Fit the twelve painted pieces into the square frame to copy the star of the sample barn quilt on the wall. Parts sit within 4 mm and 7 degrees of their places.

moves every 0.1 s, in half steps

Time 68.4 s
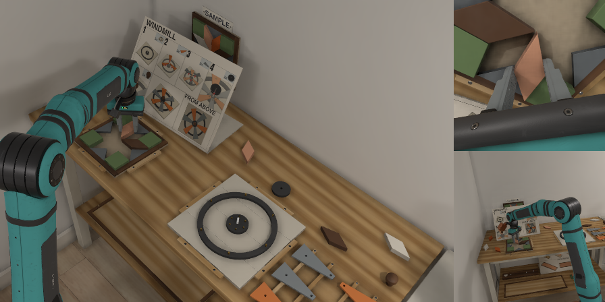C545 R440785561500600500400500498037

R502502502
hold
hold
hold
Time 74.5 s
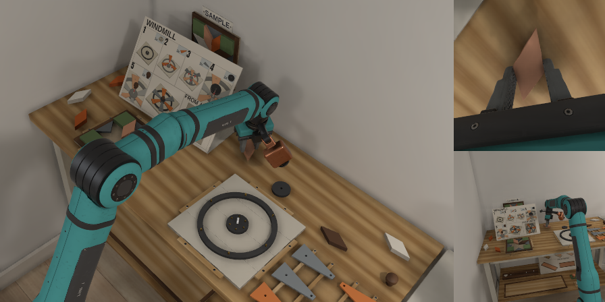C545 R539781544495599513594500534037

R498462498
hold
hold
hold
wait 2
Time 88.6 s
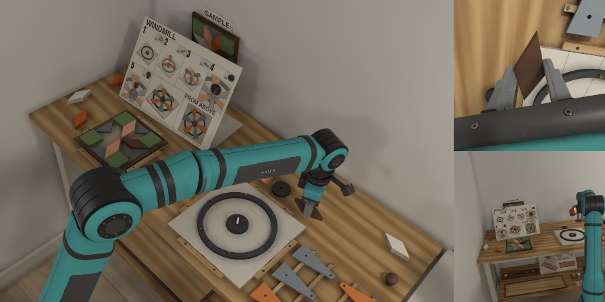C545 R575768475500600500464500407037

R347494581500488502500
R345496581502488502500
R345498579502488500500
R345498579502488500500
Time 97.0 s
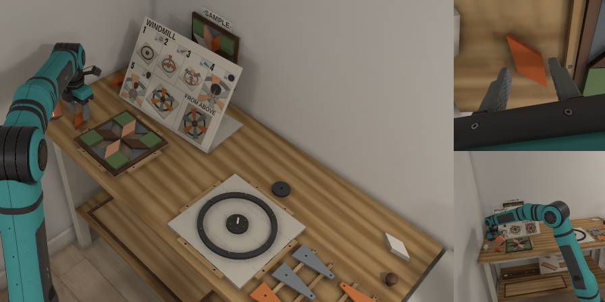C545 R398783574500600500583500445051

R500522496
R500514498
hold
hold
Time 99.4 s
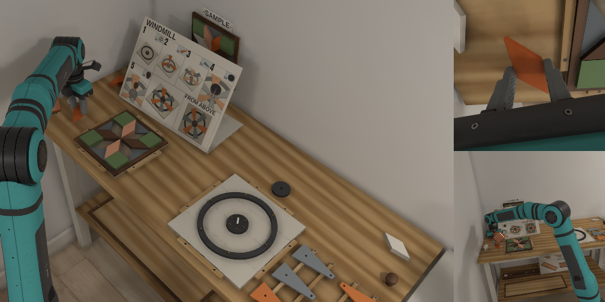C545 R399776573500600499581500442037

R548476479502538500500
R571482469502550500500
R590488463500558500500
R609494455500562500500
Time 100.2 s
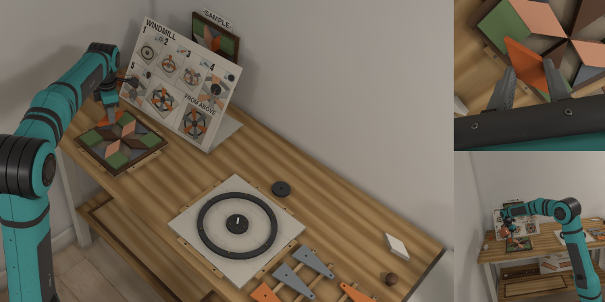C545 R428774562499600500533500406037

R609502455500554498500
R588510463500544500500
R567518473500532500500
R540522482500520500500
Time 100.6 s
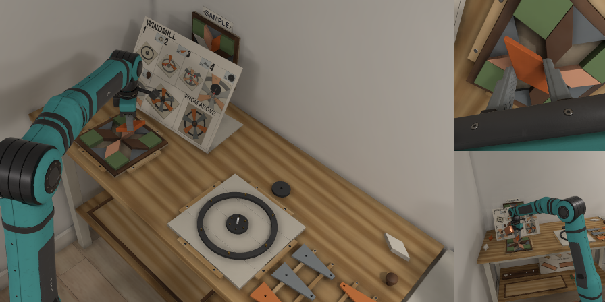C545 R444775556500600500507500400037

R521520490
hold
R502504496
hold
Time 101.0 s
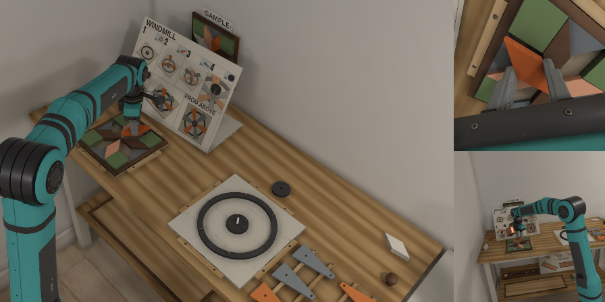C545 R447778555500600500503500400037

hold
hold
R500500498
R500504498500500498500
R500508498
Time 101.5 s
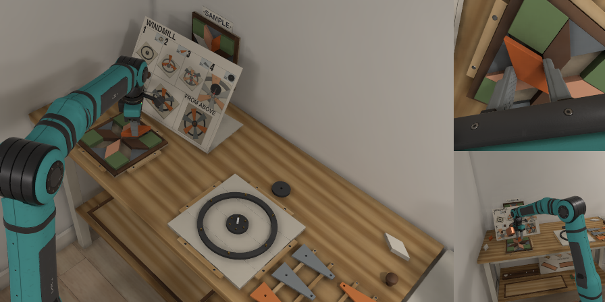C545 R447779555500600500503500400037

R500508498
R500510498
R500508496500502500500
R498508496
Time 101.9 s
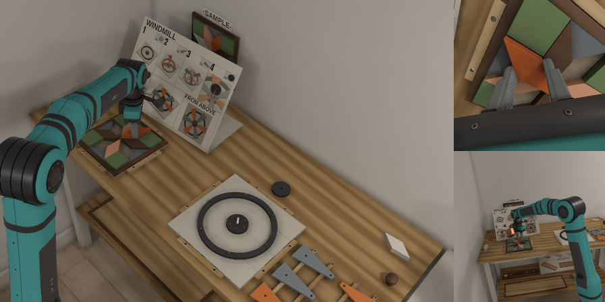C545 R447781555501600500502500400037

R498506496
R498504496
R498502496
R498502496
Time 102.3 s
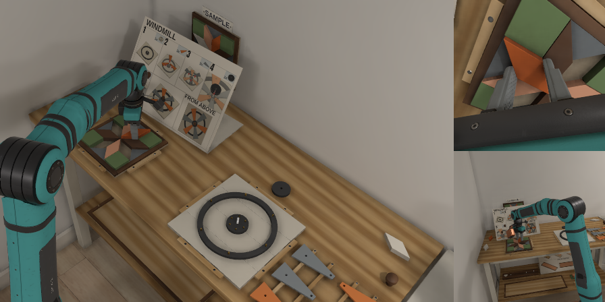C545 R447782554501600500502500400037

R498504498
R500504498
R500504498
hold
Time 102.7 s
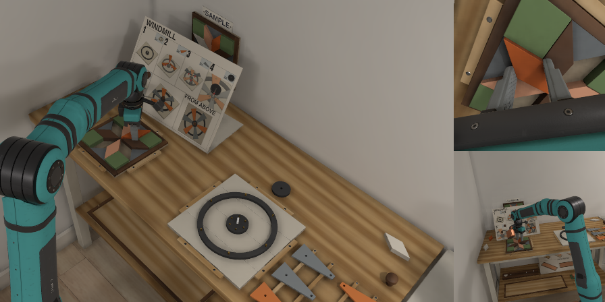C545 R447783554501600500502500400037

hold
hold
R500498498500500500510
R500496498500500500508
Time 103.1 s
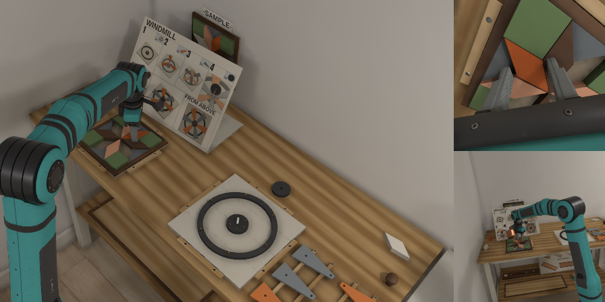C545 R447783554501600500502500400047

hold
hold
hold
R498484498
R502470496
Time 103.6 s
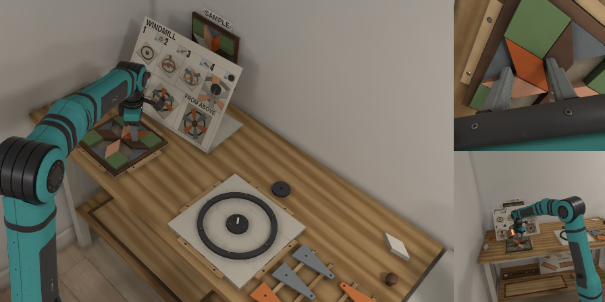C545 R447782554501600500502500400045

R513448491500502500500
R528436483500504500513
R558434468500506500500
R587440453500508500500
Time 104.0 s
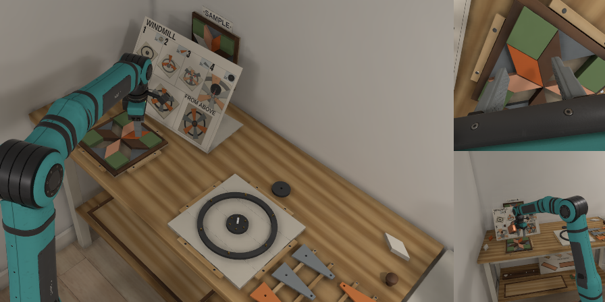C545 R452773552500600500500500400058

R619452440500512500500
R640466428500514500500
R651480421500514498500
R655488417500514498500
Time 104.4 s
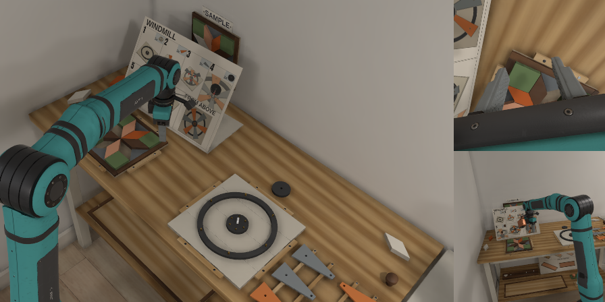C545 R475768541500600500493500400058

R657492417500514498500
R659496418500514498500
R659496418500516498500
R659498418500516498500
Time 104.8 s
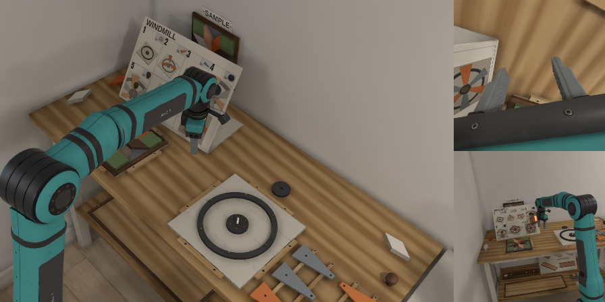C545 R500768528500600501485501401058

R659498416498516498500
R661498416498514498500
R661498418498514500500
R659498418500514500500
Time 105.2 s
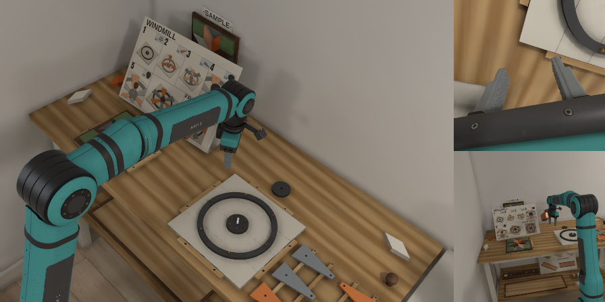C545 R526768515500600500477500403058

R659498418500514498500
R659498416500516498500
R661498418498516498500
R661500418498516498500
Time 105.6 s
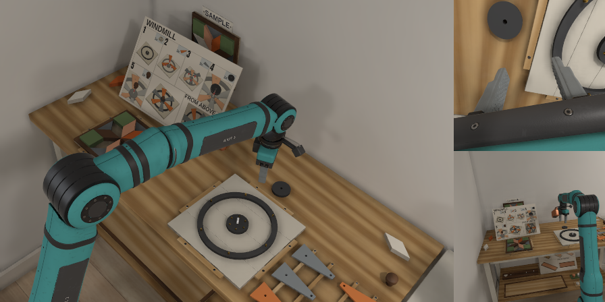C545 R552767502500600500469500405058

R659500418498514498500
R659498418500514498500
R659498418500514498500
R661498418500514498500
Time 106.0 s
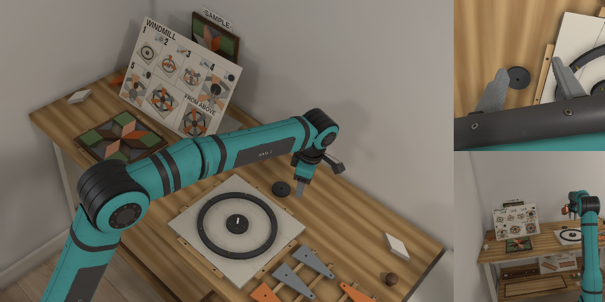C545 R577767490500600501461500408058

R659500418498514498500
R659500418498516498500
R659498420498516498500
R659498420500516500500
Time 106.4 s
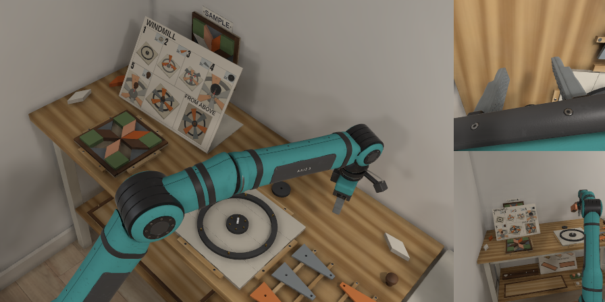C545 R603767477500600500454500411058

R659498420500514500500
R655500419500514498500
R644504426498512498500
R627508434498512498500
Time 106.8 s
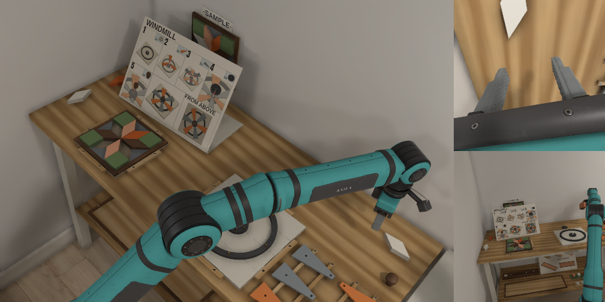C545 R628768464499600500447500415058

R602518448498510498500
R576528461
R547530477500504498500
R523528488
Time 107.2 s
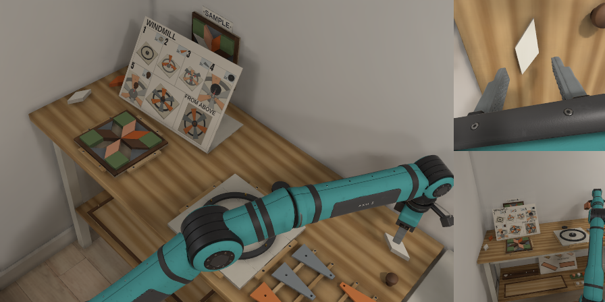C545 R640772458500600500444500417058

hold
hold
R498500500
hold
hold
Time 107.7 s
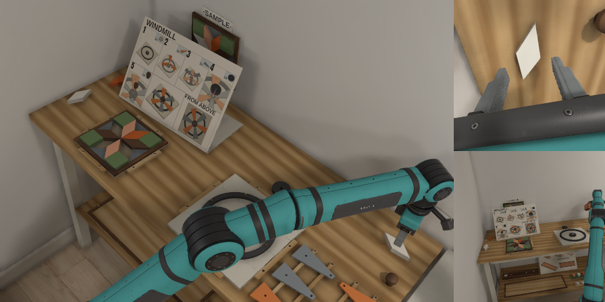C545 R641774458500600500444500417058

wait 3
R496496504
hold
hold
R496496502
hold
hold
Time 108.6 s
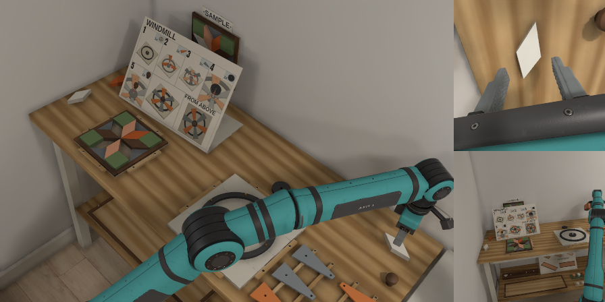C545 R641774458500600500444500417058

R498514500498504500493
R500532498498506500500
R502546498498506500500
R500548498500504500500
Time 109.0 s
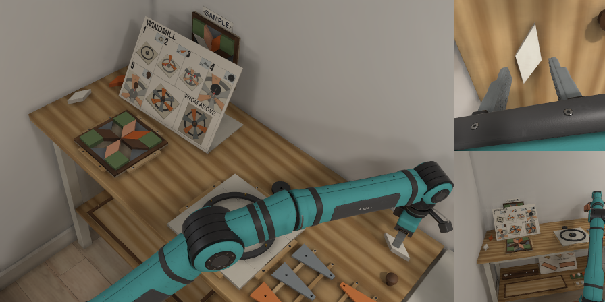C545 R641778458500600500442500419051

R500542500
R498532500500502500500
R498522500
R498514500
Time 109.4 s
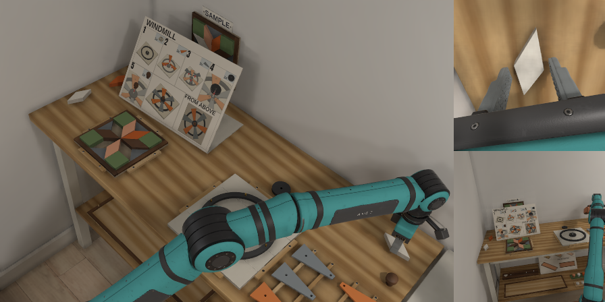C545 R641785458500600499441500419051

hold
hold
hold
R496496500500500500480
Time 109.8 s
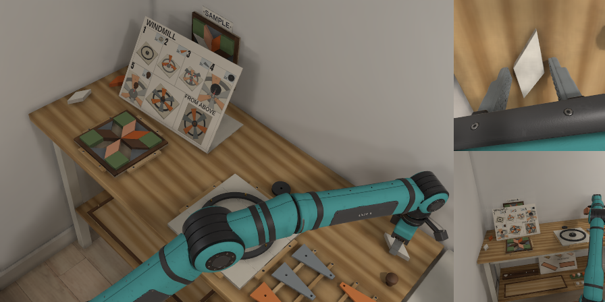C545 R642786458500600499441499420051

hold
hold
hold
R498490502
R498480502500500500493
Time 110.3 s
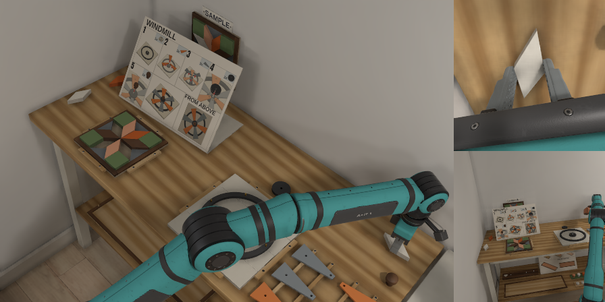C545 R641786458500600499441499420037

R498464502500500500504
R498448500
R496448500
R496462500
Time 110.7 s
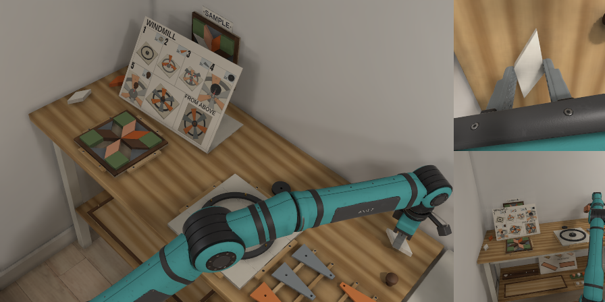C545 R641779458500600500441499420037

hold
hold
hold
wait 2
R496484502
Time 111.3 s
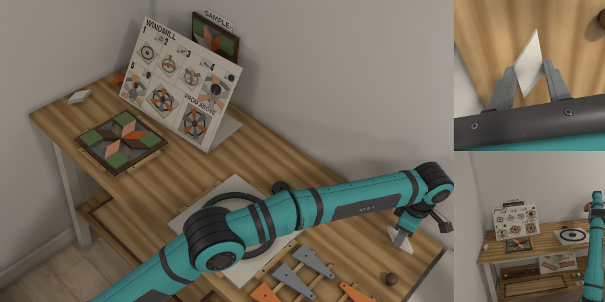C545 R641777458500600499441499420037

R489470505
R471456511502502498500
R448450519
R418454532
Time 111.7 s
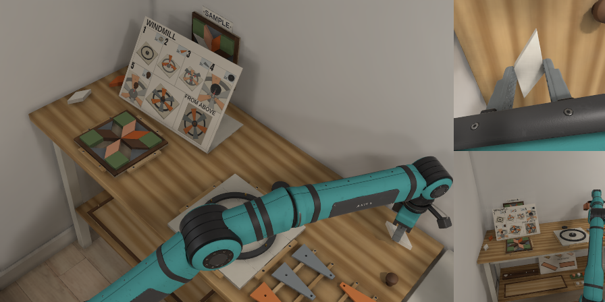C545 R638772459500600500440500420037

R393464543500502500500
R368476553
R351486559500502500500
R339490564500502500500
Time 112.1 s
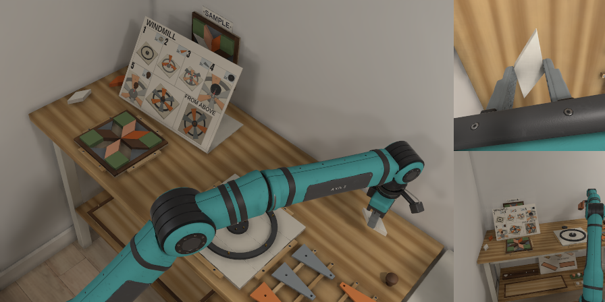C545 R619768467501600500439500421037

R335494564500504500500
R333496566
R333496566
R335498566502502502500
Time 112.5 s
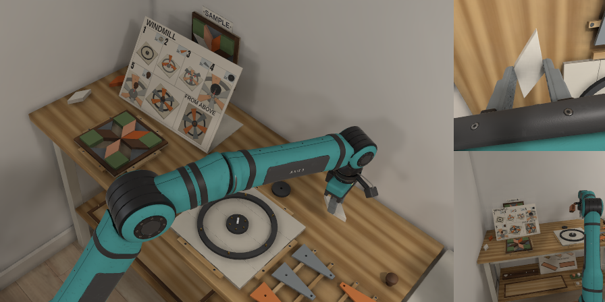C545 R593768477501600500438500422037

R335496566
R335498566502504502500
R335496566
R335498566
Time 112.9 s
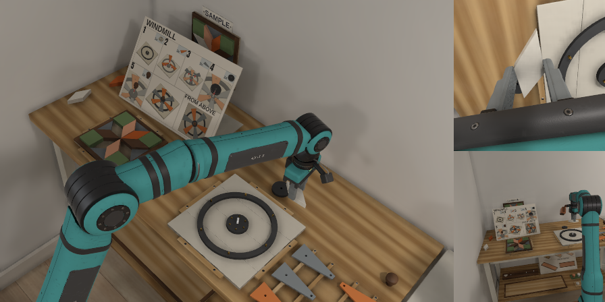C545 R567768488501600500437500423037

R335496564500502502500
R335496566
R335496566500504502500
R335498566
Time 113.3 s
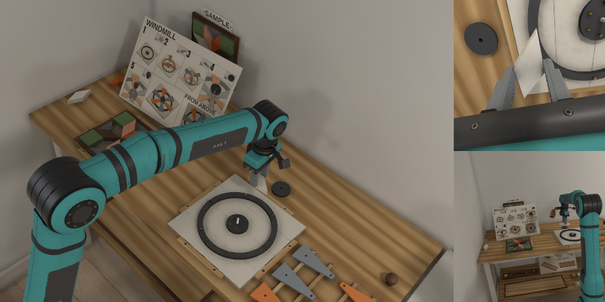C545 R540768499501600499436500424037

R337498564502504502500
R337498564
R337496564502502500500
R335496566502502500500
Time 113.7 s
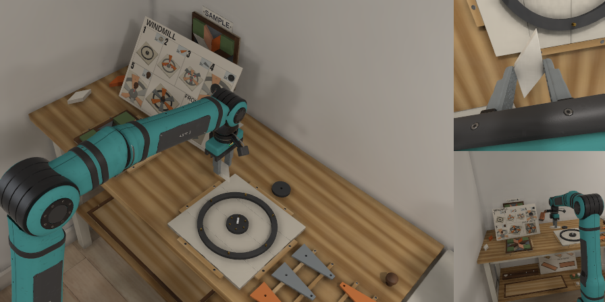C545 R514768509501600499434500425037

R335496566
R337498566502504502500
R337496566
R337496566
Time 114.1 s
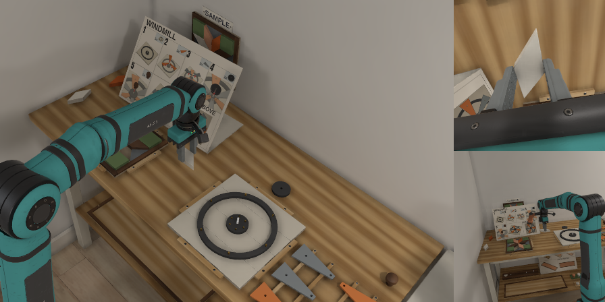C545 R487768520501600500433501426037

R335496566500502502500
R335498564
R339504562502502502500
R351514557502502502500
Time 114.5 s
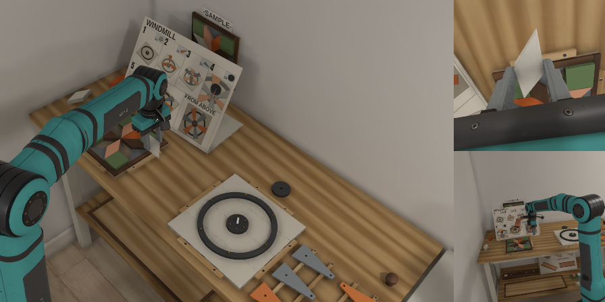C545 R461768530501600499432500427037

R370524551
R399536540502502502500
R429544529
R458542516
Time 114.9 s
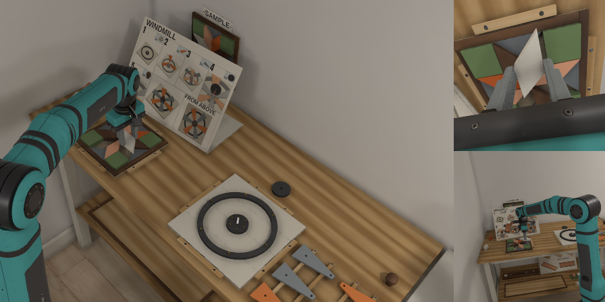C545 R443774537501600500431500427037

R481534508
R492520501
hold
hold
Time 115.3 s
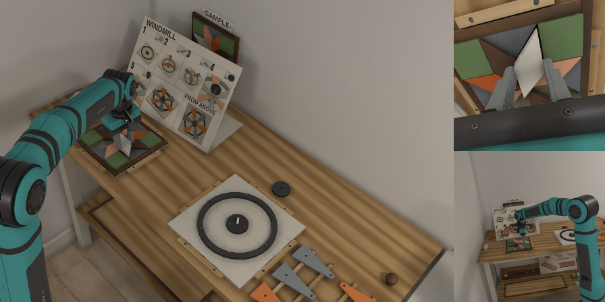C545 R440779538500600500431500428037

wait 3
R502496498
R502498496
R502498496
hold
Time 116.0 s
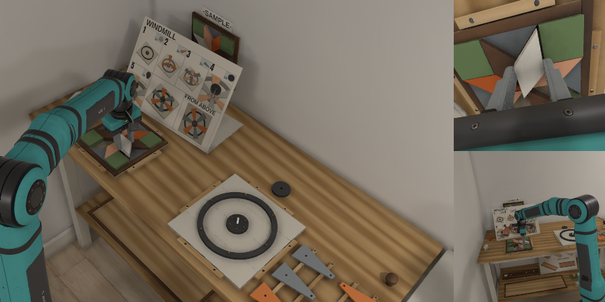C545 R441779538500600500431500428037

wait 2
R498498496500502500500
R498502496498502500500
R498506496
R498508498
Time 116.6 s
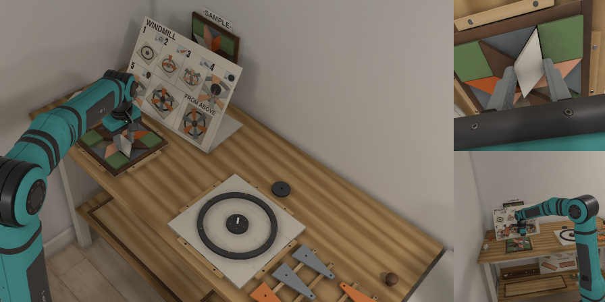C545 R441779538500600500431500428037

R498508498
R498508498
R498506498
R498506498
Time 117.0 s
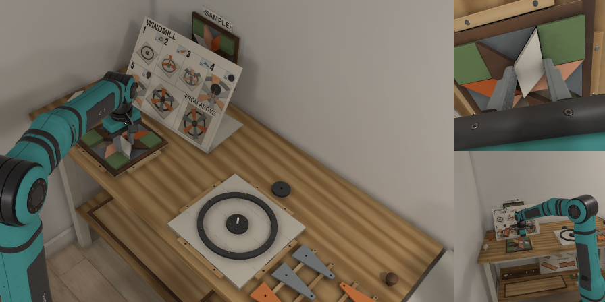C545 R440781538500600499430500428037

R498504498
R498504498
R498504498
R498504498
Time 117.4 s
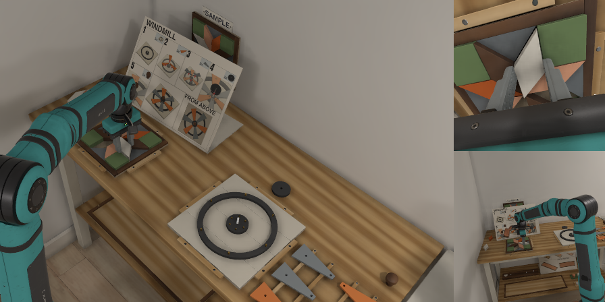C545 R440782538500600499430500428037

hold
R500502498
hold
hold
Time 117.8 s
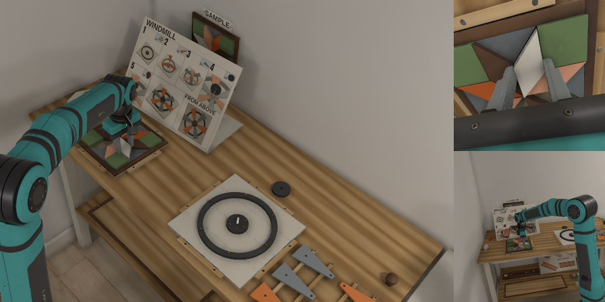C545 R440783538500600499430500428037

hold
hold
R500496498500500500510
R498496498500500500508
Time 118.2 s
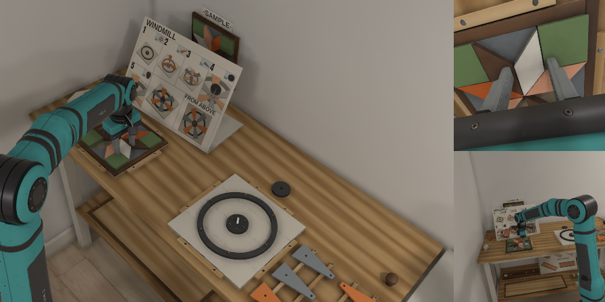C545 R440783538500600499430500428047

hold
hold
R500490496
R500478496
R498460504500494498500
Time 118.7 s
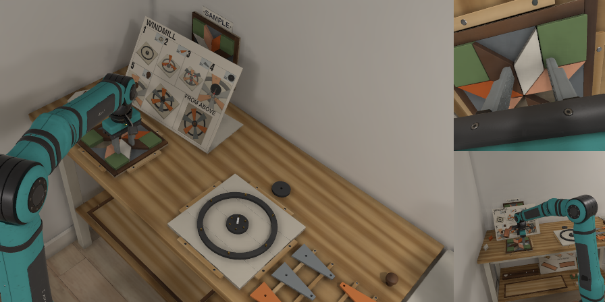C545 R440782538500600499430499428045

R492444519500484498500
R481438544498470496517
R468442573496452496500
R450452601497436494500
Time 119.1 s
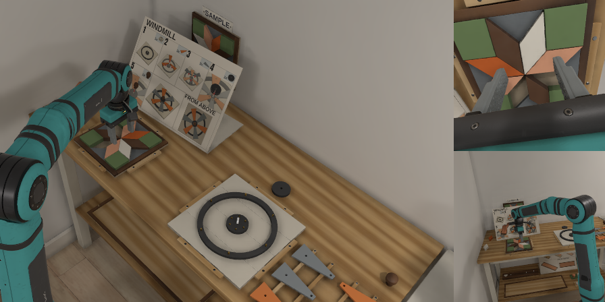C545 R438773544502600499441500419062

R429466624495422491500
R416476636497414490500
R409486642497410488500
R407492645499408488500
